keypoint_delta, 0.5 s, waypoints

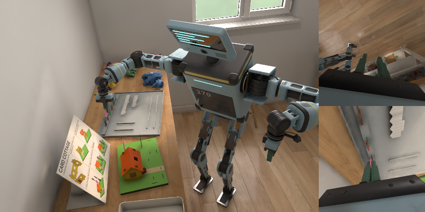R -462 952 1377, -1 98 -21, 100 -1 -6, 1. L 431 884 798, 0 100 0, -60 0 -80, 30. Base. Camera 1036, -6 57 82, 100 10 0

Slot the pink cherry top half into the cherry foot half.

R500495500504500500495500500 L500500500 B500500500
